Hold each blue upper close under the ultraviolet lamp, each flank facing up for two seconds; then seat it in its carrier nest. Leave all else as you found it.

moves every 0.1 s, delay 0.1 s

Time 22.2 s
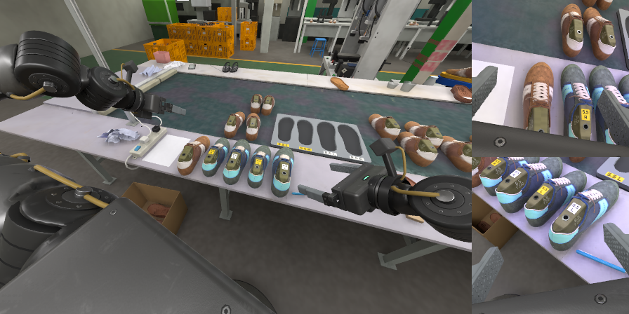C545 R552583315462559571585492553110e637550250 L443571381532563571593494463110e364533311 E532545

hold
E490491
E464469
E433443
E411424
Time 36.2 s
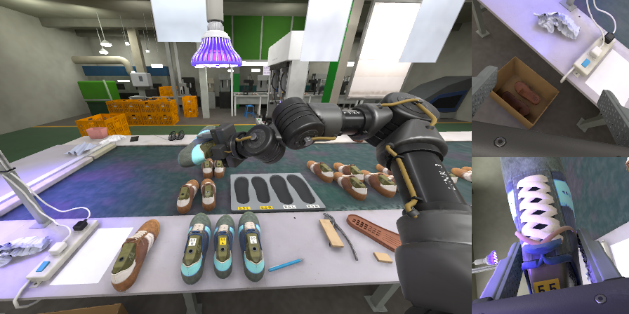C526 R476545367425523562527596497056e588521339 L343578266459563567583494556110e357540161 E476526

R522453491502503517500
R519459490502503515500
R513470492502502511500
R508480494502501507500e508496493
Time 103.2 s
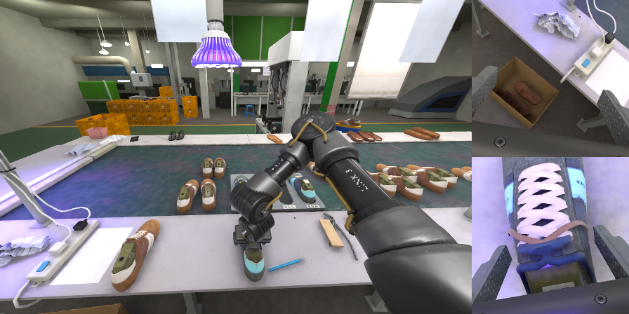C526 R513636350499592540600500502091e551534349 L343578266459563567583494556110e357540161 E476526

R500502500500500500460
R500501500500500500460
R501501500500500500460
hold
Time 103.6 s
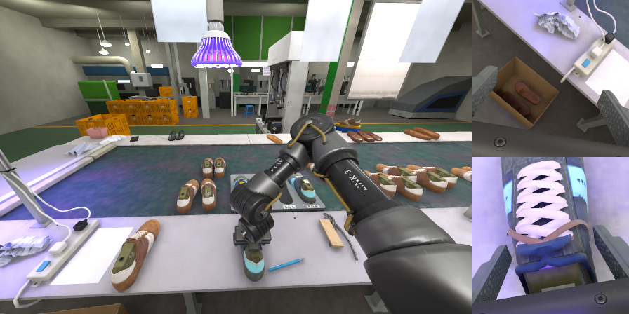C526 R513637350499592540600500502083e551535350 L343578266459563567583494556110e357540161 E476526

R499500500500500500460
R499500500500500500490
R499500500500500500490
R500500500500500500490
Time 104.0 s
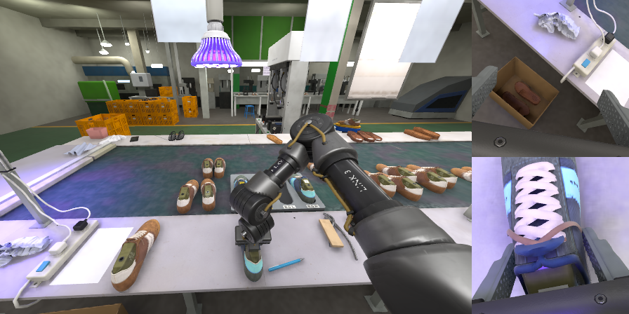C526 R513637350500592540600500502067e551535350 L343577266459563567583494556110e357540161 E476526

R500500500500500501490
R500500500500500501490
R499500500500500500490
R500500500500500500490
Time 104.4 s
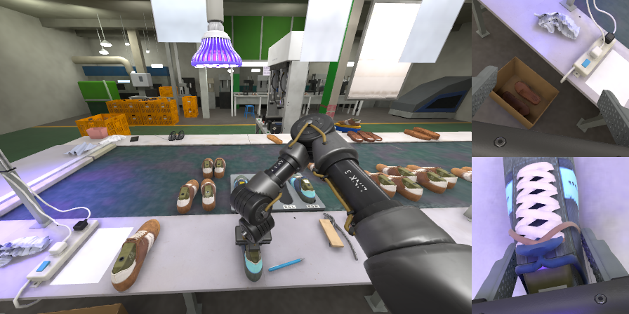C526 R513637350499592540600500502064e551535350 L343577266459563567583494556110e357540161 E476526

R500500500500500500490
R500500500500499500490
hold
R500500500500500500500
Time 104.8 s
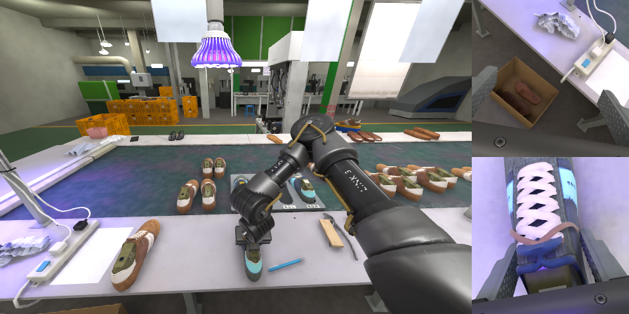C526 R513637350499592540600500502062e551535350 L343577266459563567583494556110e357540161 E476526

hold
hold
R500495500
R500488500
R499474500
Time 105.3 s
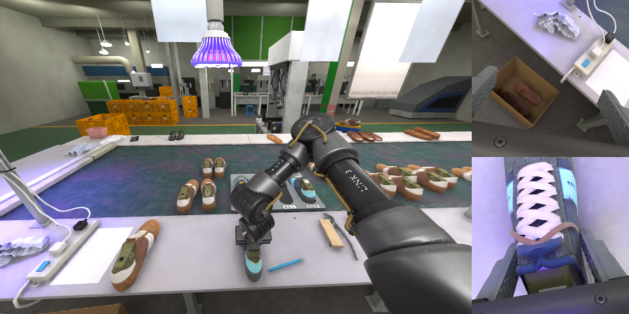C526 R513636349499592539600500502062e551534349 L343577266459563567583494556110e357540161 E476526

R499463500501500501500
R498452502501500503500e518464486
R497451504502501506500e526464485
R495453509503502510500e533470485
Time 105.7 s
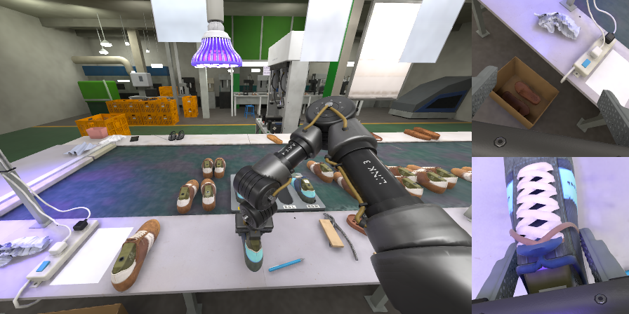C526 R513621350497592540600502502062e556524346 L343578266459563567583494556110e357540161 E476526

R493458512503503514500e540481487
R491458515504504517500e544489489
R490459516504505519500e543495489
R490460515504505519500e540498489
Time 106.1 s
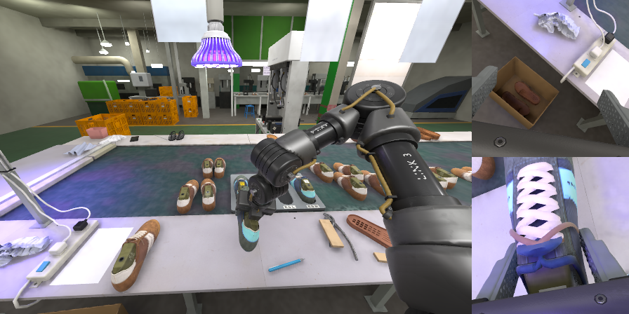C526 R510605355481588544597523498062e572516341 L343578266459563567583494556110e357540161 E476526

R489460513505505520500e538500489
R489459512505504520500e534501488
R489459510504504519500e530503489
R489458510504504519500e526503490
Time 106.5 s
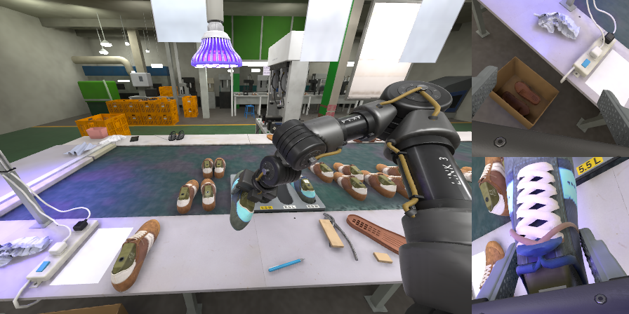C526 R505589361460577551587549494062e588516336 L343578266459563567583494556110e357540161 E476526

R489459508504505520500e523503491
R488457507505505520500e520503492
R488458505505504520500e516504493
R488457504504504519500e513502494
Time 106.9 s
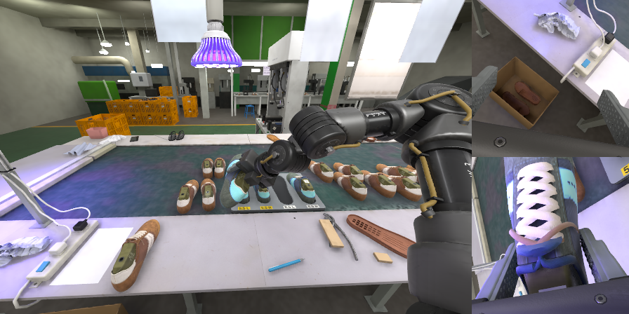C526 R500572365445561558570571492062e597517333 L343578266459563567583494556110e357540161 E476526

R489456503504504520500e510501494
R488456501505504519500e506498495
R488456500505504520500e503497496
R488456498504504520500
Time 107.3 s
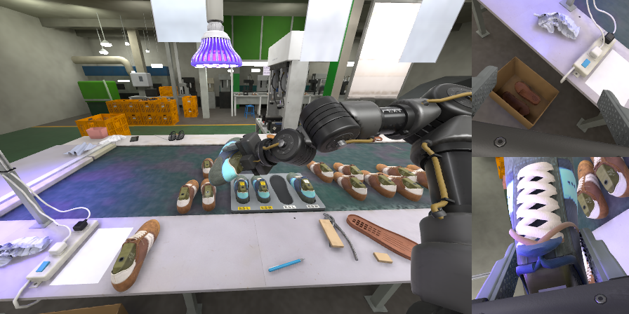C526 R495555366435540564547588493062e601517330 L343578266459563567583494556110e357540161 E476526

R488455497504505520500
R487454495505505519500
R487455494505504519500
R488459494504503517500e488485496
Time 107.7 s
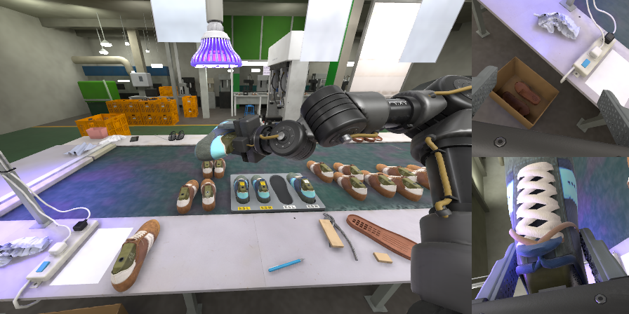C526 R490537365431518571521598496062e599514329 L343578266459563566583494556110e357540161 E476526

R490465494503503515500
R494474495503502511500
R496483495502501507500
R499490498502501504500
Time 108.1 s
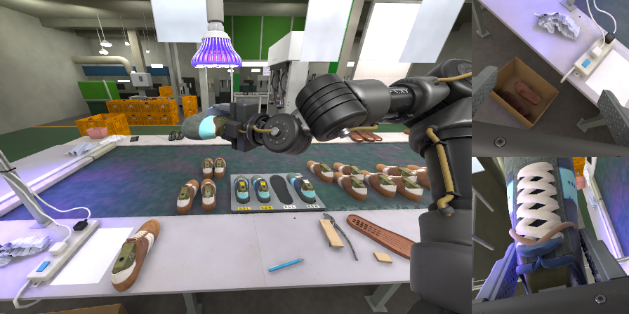C526 R487525363432502573502600499062e594508328 L343578266459563567583494556110e357540161 E476526

hold
R500499499
hold
hold
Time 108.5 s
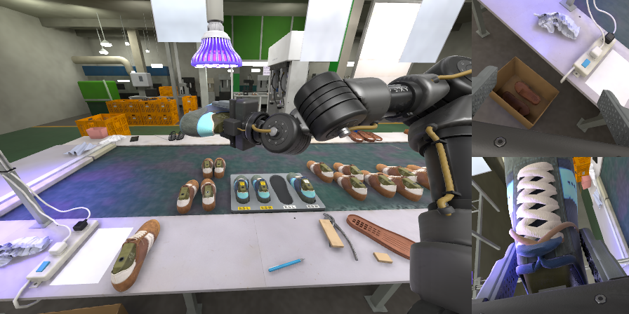C526 R486524363433500574500600500062e593507328 L343578266459563566583494556110e357540161 E476526

hold
hold
R501497499
hold
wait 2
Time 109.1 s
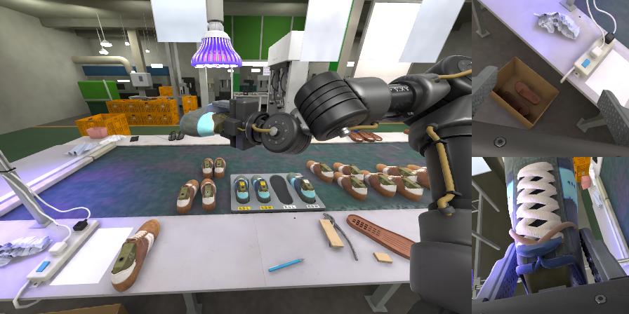C526 R486523363433500574500600500062e593507328 L343578266459563567583494556110e357540161 E476526

hold
hold
hold
hold
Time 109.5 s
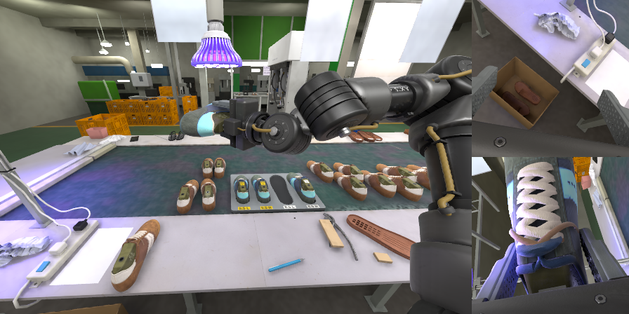C526 R486523363433500574500600500062e593507328 L343578266459563567583494556110e357540161 E476526

hold
hold
hold
hold
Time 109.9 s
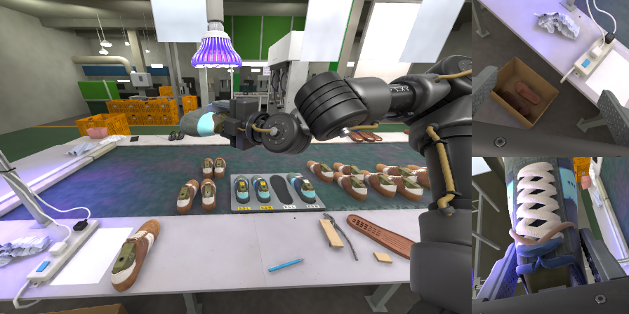C526 R486523363433500574500600500062e593507328 L343578266459563567583494556110e357540161 E476526

hold
hold
hold
hold
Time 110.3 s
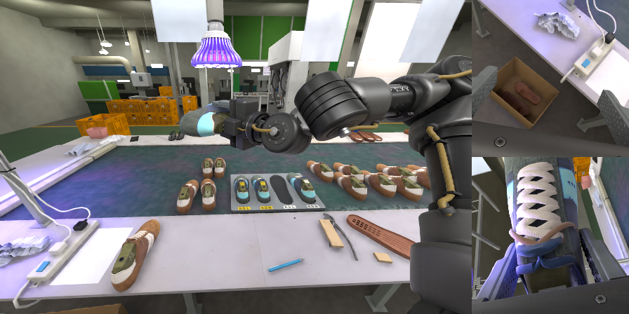C526 R486523363433500574500600500062e593507328 L343578266459563567583494556110e357540161 E476526

hold
hold
hold
hold
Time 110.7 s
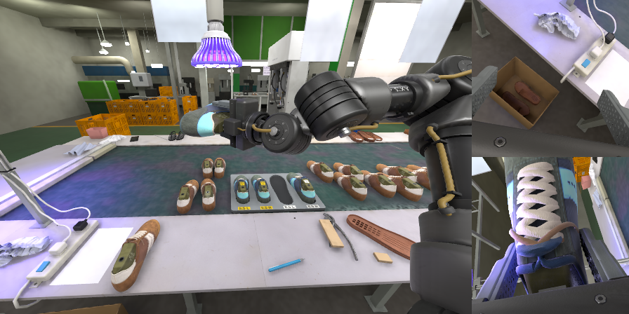C526 R486524363433500574500600500062e593507328 L343578266459563567583494556110e357540161 E476526

hold
hold
hold
R500500499501500500500
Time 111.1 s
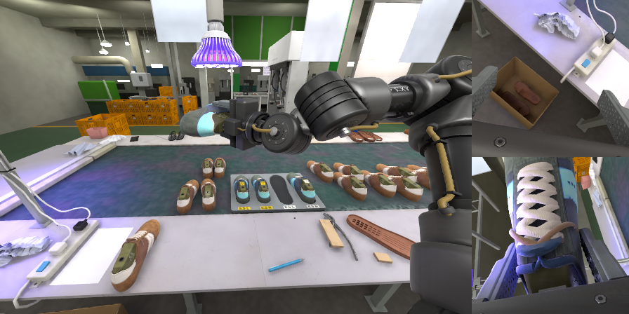C526 R486523363433500574500600500062e593507328 L343578266459563567583494556110e357540161 E476526

R500507499504500497500
R500516499507500494500
R501523499510500490500
R501525499513500486500
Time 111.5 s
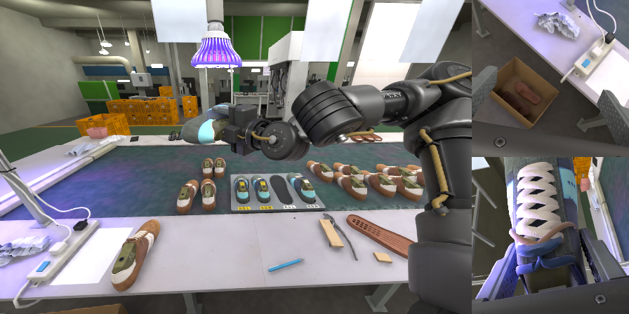C526 R486528363433500574506600506062e593508330 L343578266459563567583494556110e357540161 E476526

R500516499521500477500
R500506499529500469500e498505504
R500500499534500464500
R500500499536500461500
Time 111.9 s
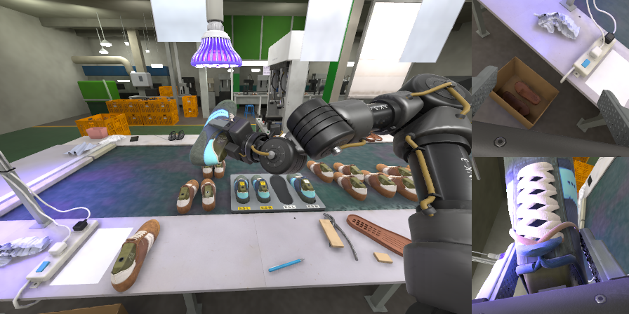C526 R486535363433500574541583537062e591513333 L343578266459563566583494556110e357540160 E476526

R500500499537500460500
R501500500537500461500
R501500500537501461500e498504503
R501498500538501460500
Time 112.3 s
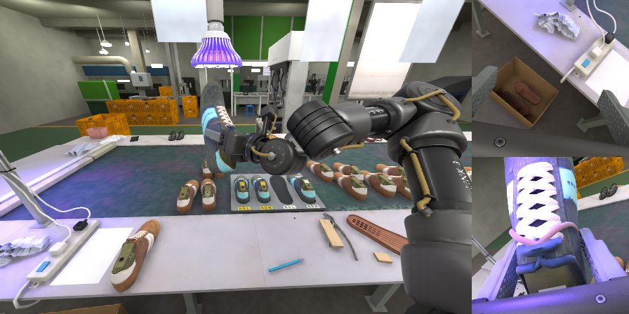C526 R486535363432501574572520566062e591516335 L343578266459563567583494556110e357540161 E476526

R500496499538500460500e498502502
R500496499538500460500e499504503
R501497500538501461500e499503503
R501497500538501461500
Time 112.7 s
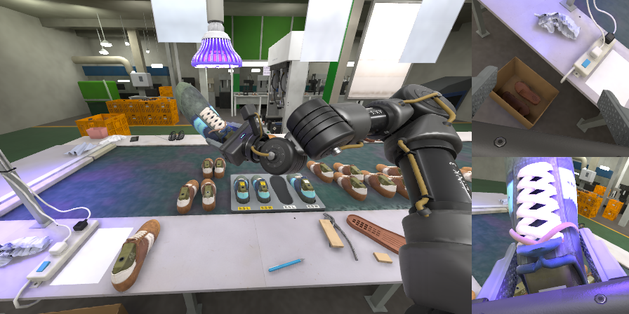C526 R486535363433501574561444556062e590518336 L343578266459563567583494556110e357540161 E476526

R500496500536500462500
R500494499532500466500
R500486499526500474500e502496497
R500477499518500483500e503490493
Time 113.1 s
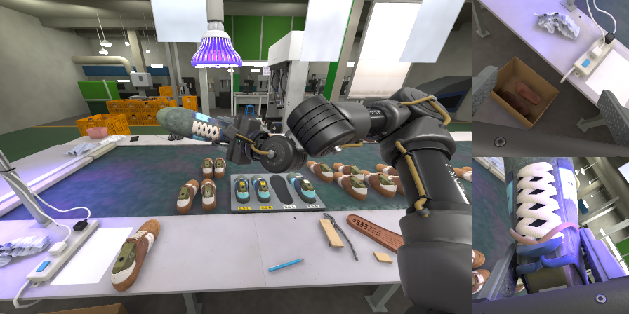C526 R486533363433501574518403517062e590519337 L343578266459563566583494556110e357540161 E476526

R501472499513500489500
R501474498509500492500
R501483499505500496500
R500493499
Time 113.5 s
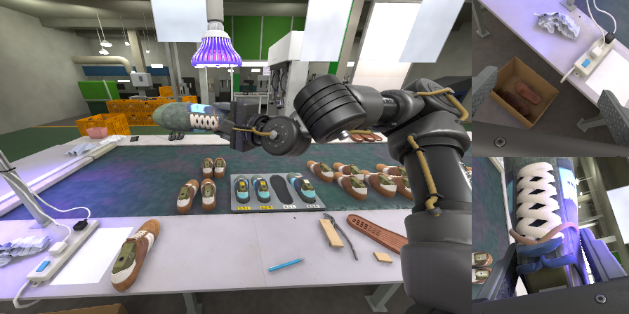C526 R486524363433500574501400501063e591515335 L343577266459563567583494556110e357540161 E476526

hold
hold
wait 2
R500498499501500500500
hold
